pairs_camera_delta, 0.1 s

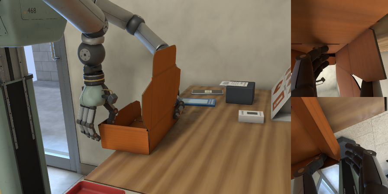R -139 102 823, 5 96 27, -67 23 -70, 48, tips 0 -43 143, 23 24 148, 0 23 149, -23 23 149. L 74 67 967, -8 76 -64, 96 -11 -25, 49, tips 0 31 145, 23 -36 146, 0 -36 146, -23 -36 146. Base. Camera 1135, -5 -96 -28

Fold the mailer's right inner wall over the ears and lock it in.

R: position x=+1 y=+1 z=-1 rotation rx=+0.0 ry=+0.0 rz=+0.1 grip=-17 thumb thumb_x=+0 thumb_y=+18 thumb_z=-2 index index_x=+0 index_y=+0 index_z=-1 middle middle_x=+0 middle_y=+1 middle_z=-1 ring ring_x=+0 ring_y=+0 ring_z=+0 | L: position x=-3 y=+15 z=+7 rotation rx=+0.3 ry=+0.1 rz=-1.1 grip=-4 thumb thumb_x=+0 thumb_y=-4 thumb_z=-1 index index_x=+0 index_y=-7 index_z=+2 middle middle_x=+0 middle_y=+0 middle_z=+0 ring ring_x=+0 ring_y=+0 ring_z=+0 | base forward=+0 left=+0 turn_left=+0.0
